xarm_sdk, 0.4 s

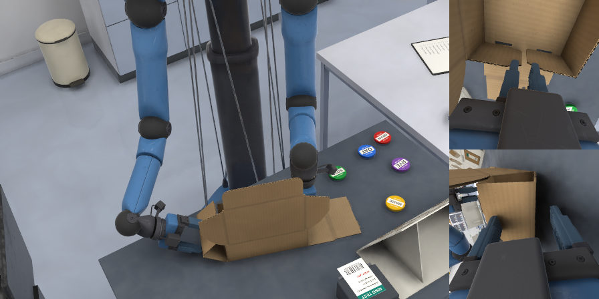R 495 -109 60, -8 87 -49, 23 -46 -86, 78. L 422 191 78, -1 -2 -100, -98 -19 2, 19. Base. Camera 1525 112 1412, -72 -8 -69, -1 99 -11
right.set_servo_cartesian([495.2, -109.5, 60.1, -119.8, -9.4, 10.7])
right.set_gripper_position(707)
left.set_servo_cartesian([421.7, 191.1, 78.4, 179.0, -0.7, -79.1])
left.set_gripper_position(171)
base.move(0.0, 0.0, 0.0)

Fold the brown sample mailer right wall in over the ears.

right.set_servo_cartesian([497.5, -108.2, 58.2, -120.0, -9.2, 10.7])
left.set_servo_cartesian([423.4, 192.2, 77.2, 179.0, -0.7, -79.1])
left.set_gripper_position(201)
